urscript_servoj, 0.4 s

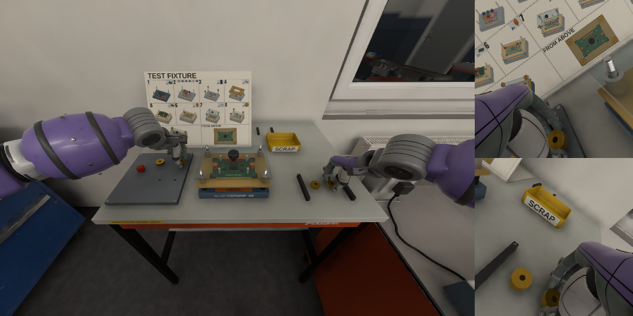R joints 131 73 -112 114 56 -50 54, 534 -302 17, 0 0 -100, 100 4 0, 24, tips 16 27 124, 24 65 124, 6 67 126, -10 43 55. L joints 112 49 -84 97 52 -66 58, 626 201 31, 0 0 -100, -100 -4 0, 25, tips 15 -27 125, 24 -67 126, 6 -67 125, -11 -43 55. Torso joints 318. Base. Head 0 40. Camera 200 0 408, 76 0 -65, 0 -100 0
servoj([2.2847, 1.2692, -1.9548, 1.9895, 0.9737, -0.8653, 0.9363]) # right
rq_move(192) # right
set_thumb([0.016, 0.027, 0.124]) # right
set_index([0.024, 0.065, 0.124]) # right
set_middle([0.006, 0.067, 0.126]) # right
set_ring([-0.010, 0.043, 0.055]) # right
servoj([1.9516, 0.8522, -1.4659, 1.6972, 0.9021, -1.1464, 1.0045]) # left
rq_move(189) # left
set_thumb([0.015, -0.027, 0.125]) # left
set_index([0.024, -0.067, 0.126]) # left
set_middle([0.006, -0.067, 0.125]) # left
set_ring([-0.011, -0.043, 0.055]) # left
set_torso([0.318])
set_base([0.000, 0.000, 0.0000])
set_head([0.0006, 0.7040])

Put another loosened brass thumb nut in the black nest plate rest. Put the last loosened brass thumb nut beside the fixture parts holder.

servoj([2.3728, 1.2589, -1.8993, 2.0243, 1.0662, -0.9966, 0.9343]) # right
rq_move(170) # right
set_thumb([0.016, 0.023, 0.124]) # right
set_index([0.023, 0.069, 0.124]) # right
set_middle([0.006, 0.071, 0.126]) # right
set_ring([-0.010, 0.042, 0.058]) # right
servoj([1.9814, 0.9030, -1.4064, 1.7324, 0.9452, -1.2249, 0.9884]) # left
rq_move(166) # left
set_thumb([0.015, -0.023, 0.125]) # left
set_index([0.024, -0.070, 0.126]) # left
set_middle([0.006, -0.071, 0.125]) # left
set_ring([-0.011, -0.042, 0.060]) # left
set_torso([0.319])
set_base([0.000, 0.000, -0.0005])
